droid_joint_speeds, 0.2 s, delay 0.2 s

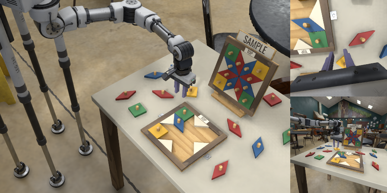R joints -58 83 89 89 -83 -91 -106, 787 133 871, 1 0 -100, -97 25 -1, 30. Torso joints 653. Base. Camera 1192 -848 1921, -36 60 -71, 87 49 -2

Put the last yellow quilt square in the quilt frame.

[0.00, 0.00, 0.00, 0.01, 0.00, 0.00, -0.01, 0.72, 0.000, 0.063, -0.205, 0.29]
